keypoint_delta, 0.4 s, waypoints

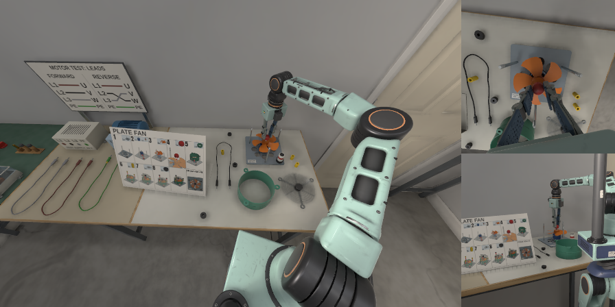R 194 576 581, 0 100 -1, 94 0 33, 28. Base. Camera 710, 0 79 62, 100 0 0

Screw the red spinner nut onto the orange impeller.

R501510500506499503492499498
